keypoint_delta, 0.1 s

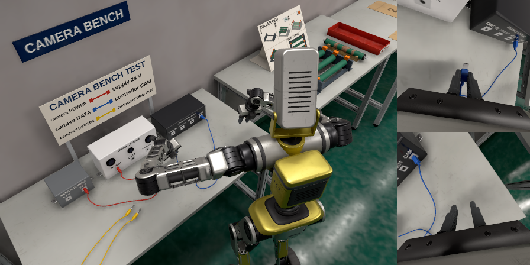R 190 1147 1182, -21 95 22, 94 14 31, 30. L -166 1205 1027, 17 83 53, 77 -44 46, 15. Base. Camera 1281, -3 72 69, 100 4 0

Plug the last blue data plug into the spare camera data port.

R522501503520504521521493520 L461500489452522481474503491
